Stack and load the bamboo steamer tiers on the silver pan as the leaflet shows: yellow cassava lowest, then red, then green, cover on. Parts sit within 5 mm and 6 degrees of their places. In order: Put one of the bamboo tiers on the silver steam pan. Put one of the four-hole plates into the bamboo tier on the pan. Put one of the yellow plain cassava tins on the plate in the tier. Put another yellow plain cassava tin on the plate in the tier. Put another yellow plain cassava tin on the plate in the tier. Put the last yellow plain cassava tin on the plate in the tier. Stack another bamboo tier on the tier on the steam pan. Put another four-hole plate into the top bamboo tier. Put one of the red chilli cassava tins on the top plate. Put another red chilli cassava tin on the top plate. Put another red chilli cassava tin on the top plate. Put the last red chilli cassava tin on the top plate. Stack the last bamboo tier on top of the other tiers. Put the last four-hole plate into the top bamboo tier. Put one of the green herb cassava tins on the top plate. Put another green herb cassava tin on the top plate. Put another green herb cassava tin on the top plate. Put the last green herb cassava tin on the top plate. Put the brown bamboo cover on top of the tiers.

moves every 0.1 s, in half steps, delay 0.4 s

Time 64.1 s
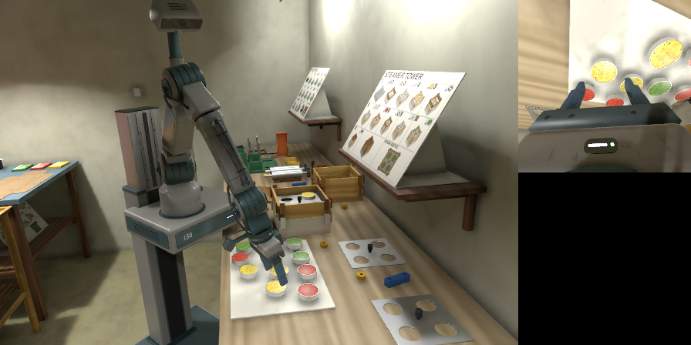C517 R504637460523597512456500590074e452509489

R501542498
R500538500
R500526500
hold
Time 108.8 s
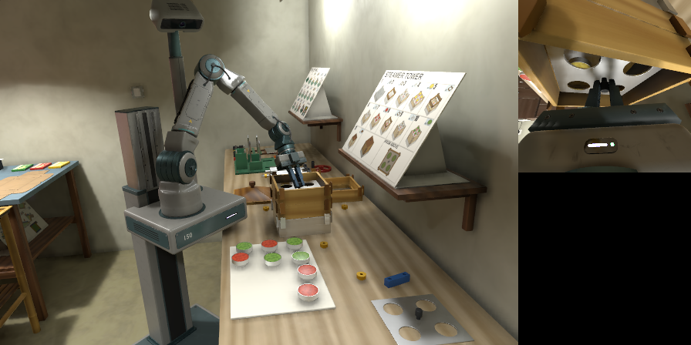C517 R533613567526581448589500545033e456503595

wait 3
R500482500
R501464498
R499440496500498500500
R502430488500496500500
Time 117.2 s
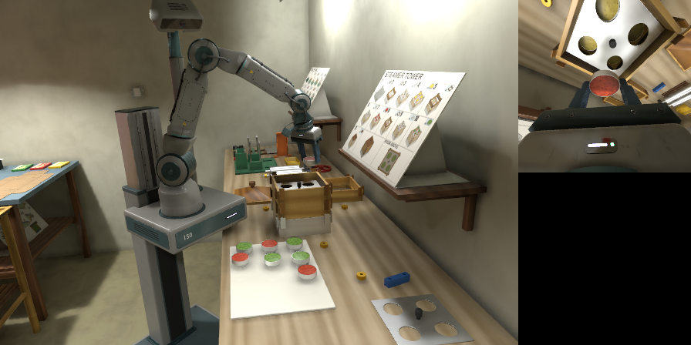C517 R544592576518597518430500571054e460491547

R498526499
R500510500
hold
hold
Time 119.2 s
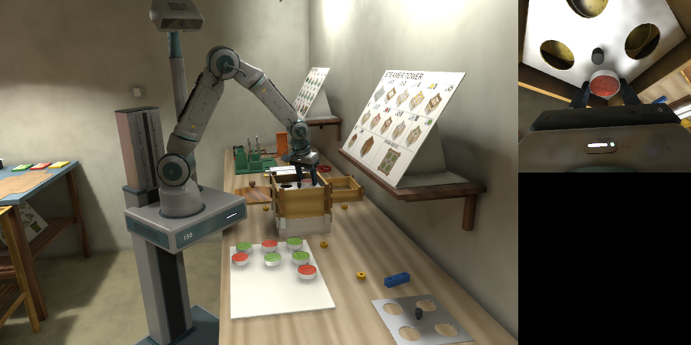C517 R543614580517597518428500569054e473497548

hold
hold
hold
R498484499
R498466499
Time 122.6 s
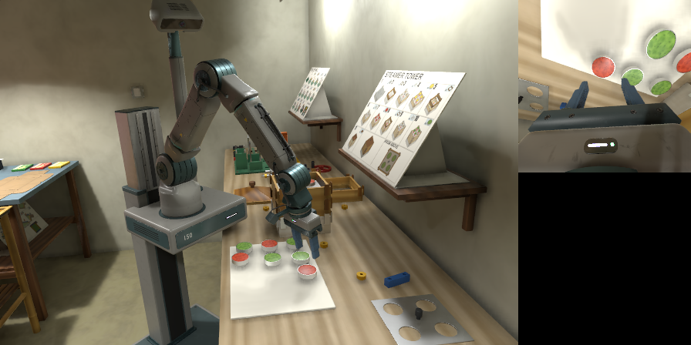C517 R527634478515598510446500584061e472508503

hold
hold
R502512501500500500513
R502524501e516514495
R502540501
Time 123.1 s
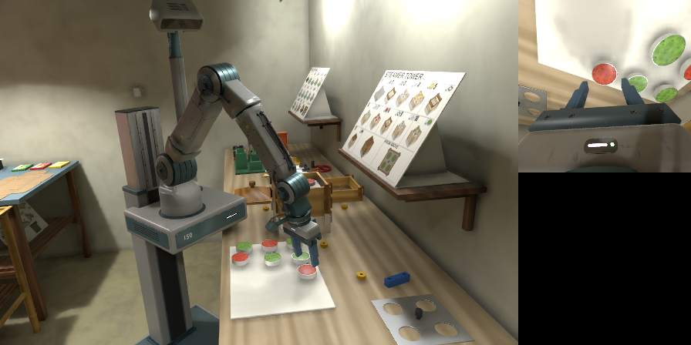C517 R527637477515598509446500584061e473510502

R500546500
R498540499
R501526498
R500512500
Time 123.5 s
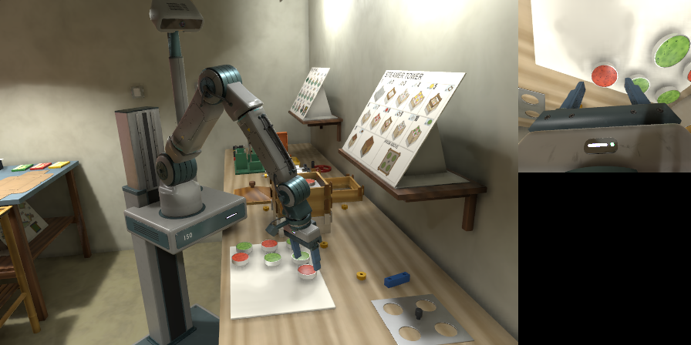C517 R527641477515598509446500584074e475512501

hold
hold
hold
R500500500500500500460
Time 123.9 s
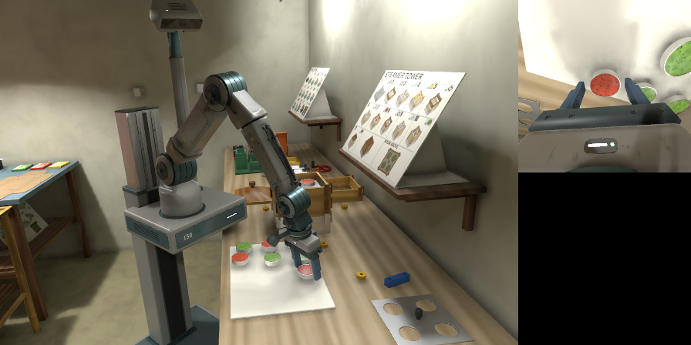C517 R527647477515598509446500584074e477516498

R500500500500500500460
R500500500500500500460
R500500500500500500490
R500496500500500500490
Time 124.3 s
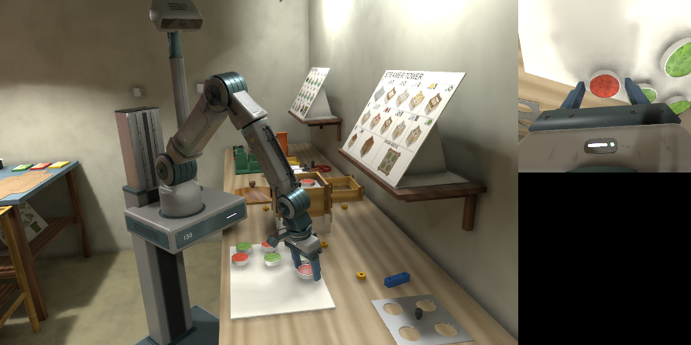C517 R527647477515598509446500584055e477516498

R500486500500500500490
R500470500500502500500
R496446501500506500500
R494426506500512500500
R508414526502520501500
R527412547502528501500
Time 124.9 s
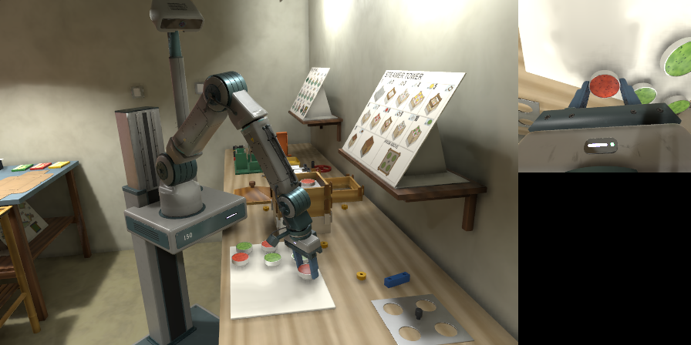C517 R527646477515598509446500584054e476514499

R542418565499534502500
R544426571499538502500
R544434578500538500500
R542438582500538500500
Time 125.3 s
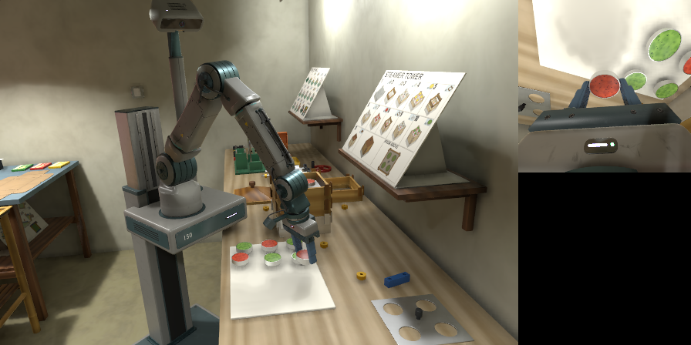C517 R528630481516598508455500589054e471504510

R537442586500538500500
R534446587500538500500
R530450588500538500500
R527454591502540501500
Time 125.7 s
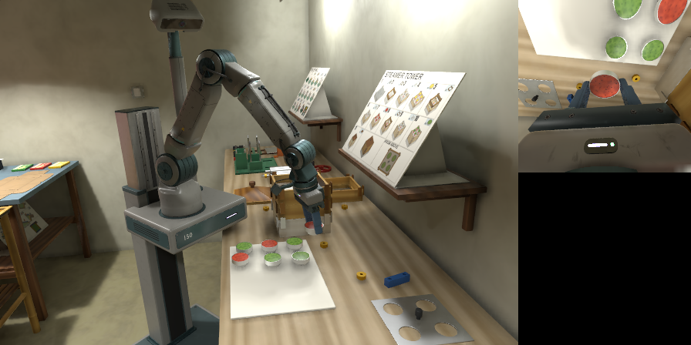C517 R537616495517598503480500598054e470498527

R521456594502540501500
R515462596500540500500
R508464596500538500500
R505468599500538500500
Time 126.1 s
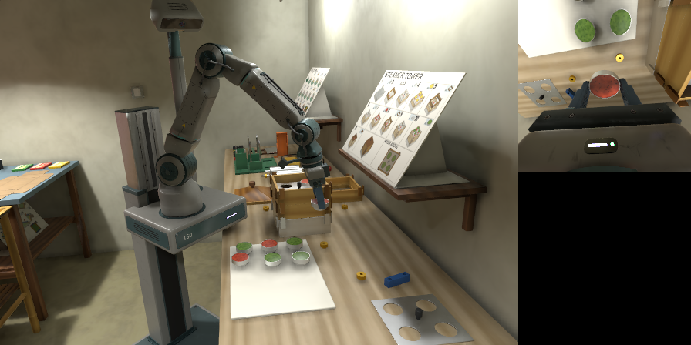C517 R544605513517598498507501600054e467494540

R501474599500540500500e485496550
R496484600500540500500
R490502600502538501500
R487522590502534501500
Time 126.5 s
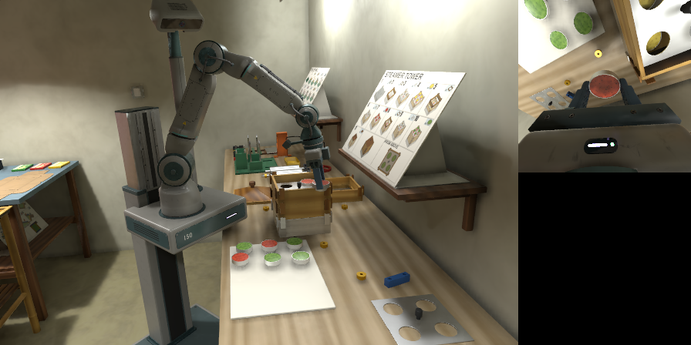C517 R547597532516598494534501594054e463492550

R489544558500522500500
R496556526
R499552504
R500536500
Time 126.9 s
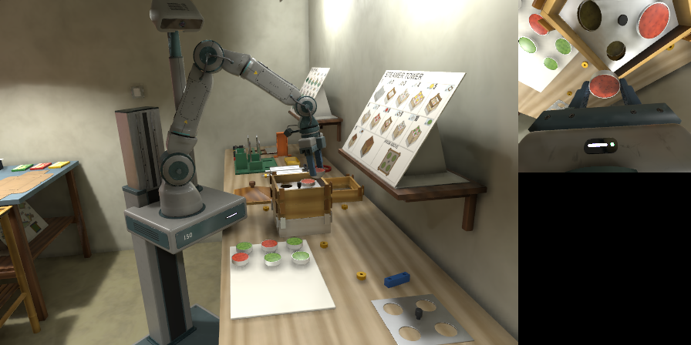C517 R546595553514598490558500581054e462492559

hold
R498504499
hold
hold
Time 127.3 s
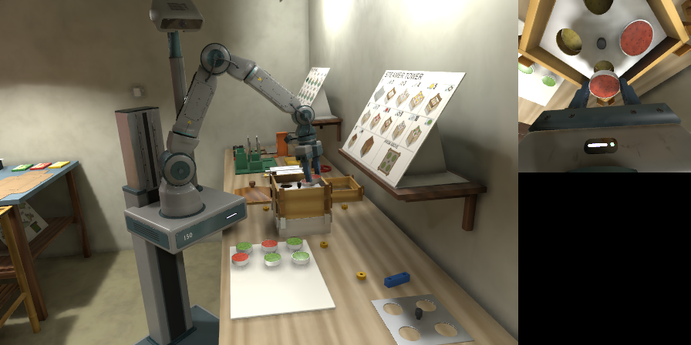C517 R545605558513598488563501577054e467495562

R500500500
hold
hold
R498512499500502500500
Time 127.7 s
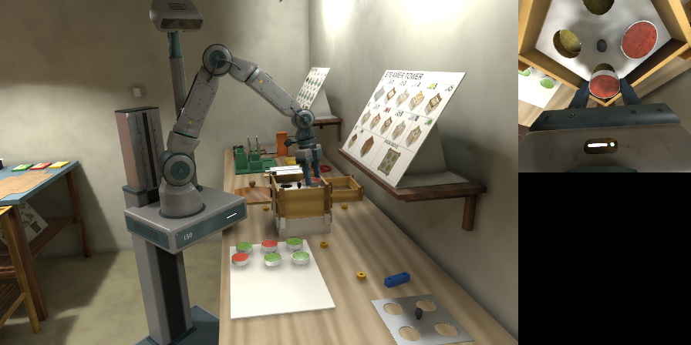C517 R545607558513598489563500577054e467495562

R497524501
R497532501
R499532502
R498526499
R499518497
R499510497
hold
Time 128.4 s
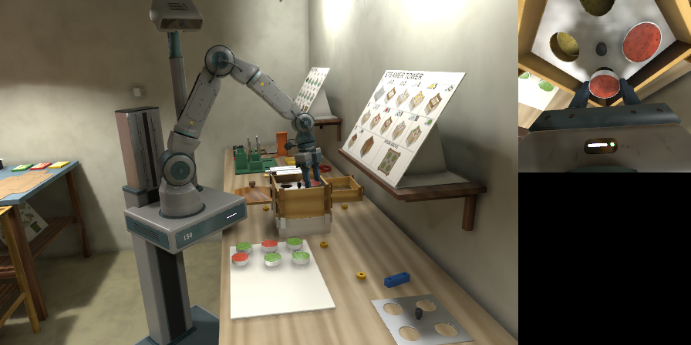C517 R545611558513598488564501577054e470497563

R500502500
hold
R500502500500500500510
R500502500500500500507
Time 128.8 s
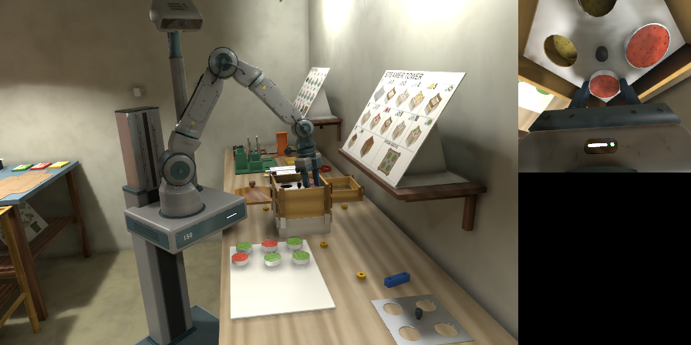C517 R545615558513598488564500577054e472498564

hold
hold
hold
hold
R500486500
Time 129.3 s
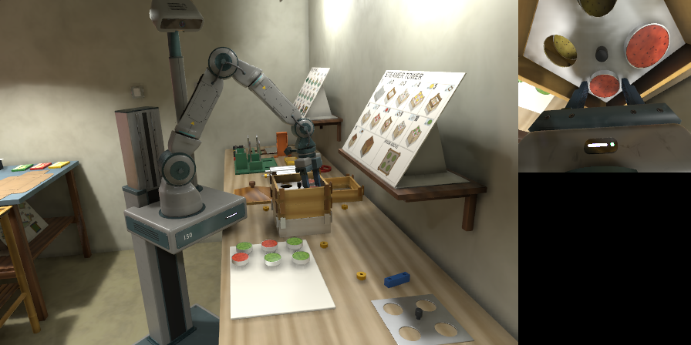C517 R545615558513598489564500577062e472498564

R500468500
R500444500
R497432495
R492428474501500503500
R485436449503500503500
R488464416505502504500
R494492397504502506500
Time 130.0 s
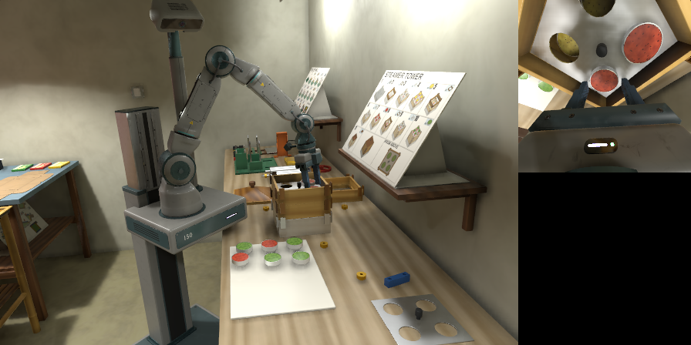C517 R545607558513598488564500577061e466494562

R493518388504502506500
R485530392504502506500
R466542400504504506500
R451550412504504506500
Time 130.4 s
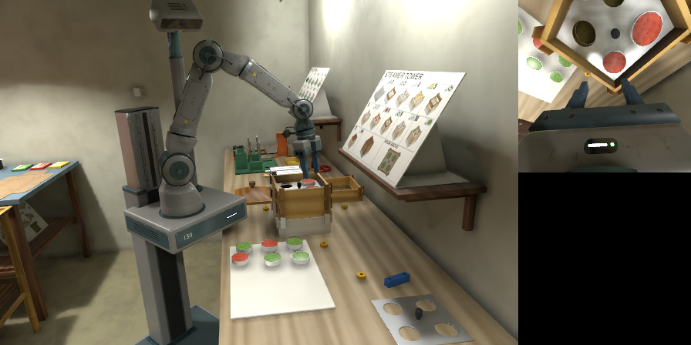C517 R542597546511599491564500576061e462492554

R434560434504502506500
R421564453504502506500e504502482
R411568475504502506500
R408568491504502506500
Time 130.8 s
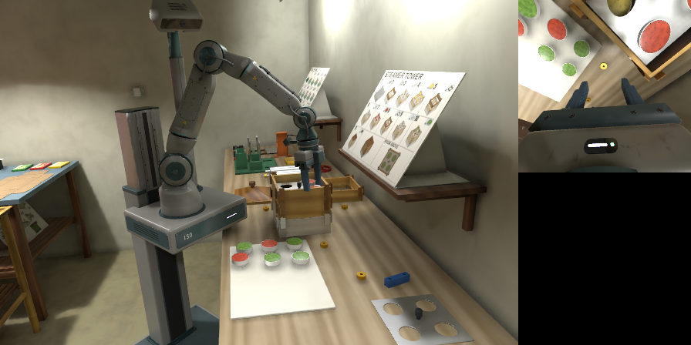C517 R537603525507600494566500575061e465493547

R406570503503502505500
R410570510503502503500
R423570515503502503500
R441564514
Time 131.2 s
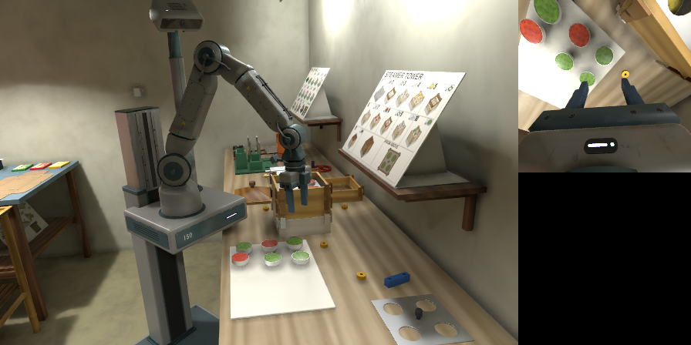C517 R521617517503600498567500574061e466493543

R463552509
R482536504
R493520502
hold
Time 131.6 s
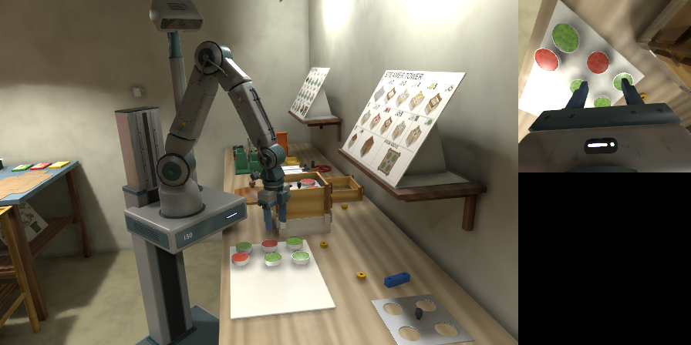C517 R504631519501600500568500573061e469495540

hold
hold
hold
R501510498500500500515
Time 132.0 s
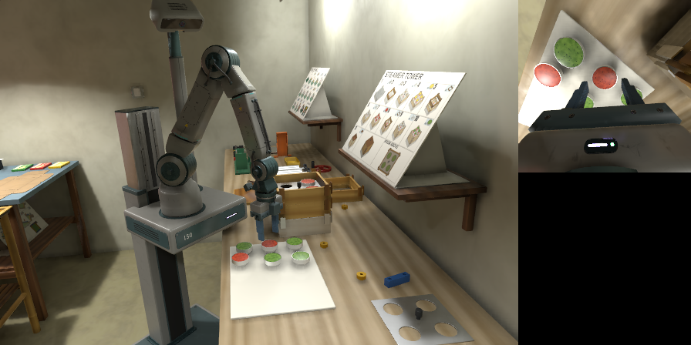C517 R500638520500600500568500573061e473497537

R501524498
R501538498
R502542501
R500536500
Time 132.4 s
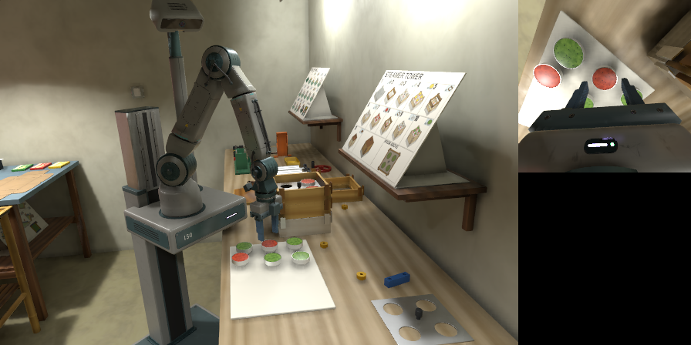C517 R500638520500600500568500573076e473497537

R500524500
R500512500
hold
hold
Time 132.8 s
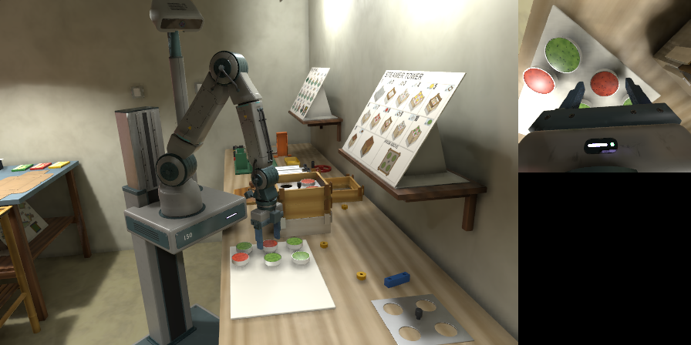C517 R501646520500600500568500573076e480502533

hold
R500500500499500502460
R500500500499500502460
R500500500500500500460
R500500500500500500490
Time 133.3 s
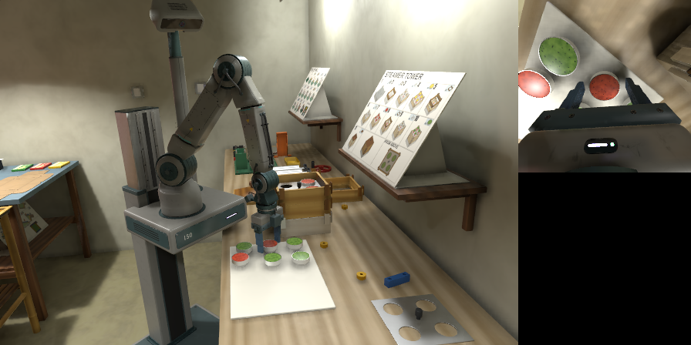C517 R501647520500600500568500573076e481503532

R500492500500500500490
R500478500500498500490
R507454498
R516428497
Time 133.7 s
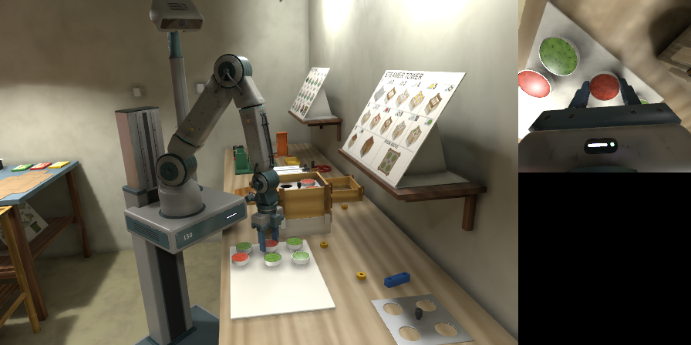C517 R501647520500600500568500573054e481504532

R535410497
R556406496
R574410493
R584416494502498501500
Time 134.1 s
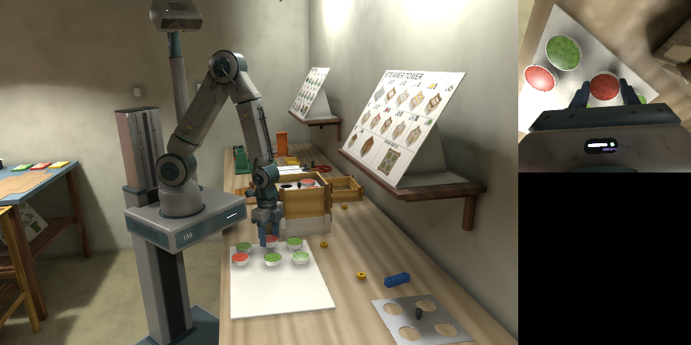C517 R502639519500600500567500574054e475498537

R586418501
R588420508500498500500
R583422523500498500500
R575422542500496500500
